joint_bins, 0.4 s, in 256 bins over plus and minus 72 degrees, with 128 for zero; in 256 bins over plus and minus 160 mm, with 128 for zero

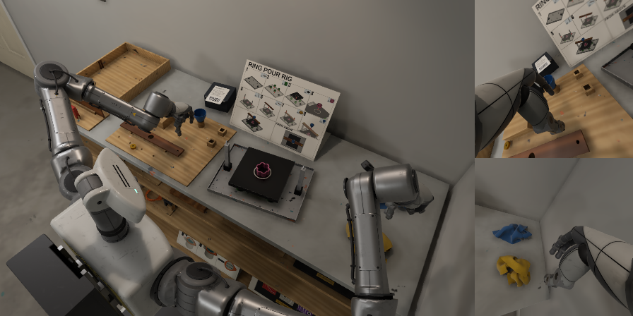R joints 62 97 -31 111 80 -93 58, 567 -520 1203, 1 0 -100, 89 -45 0, 46, tips 14 20 134, 25 82 135, 6 82 135, -11 43 71. L joints 103 87 -112 137 51 -62 96, 575 309 980, 1 0 -100, -98 -20 -1, 43, tips 12 -10 134, 16 -92 135, 6 -47 80, -11 -43 71. Torso joints 646. Base. Camera -76 -501 2002, 49 41 -77, 63 -77 0

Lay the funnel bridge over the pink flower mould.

128 128 128 128 128 128 128 112 128 128 128 128 128 128 128 128 128 128 128 128 117 152 125 130 119 145 108 106 128 128 128 128 128 128 128 128 128 128 128 128 128 128 128 128
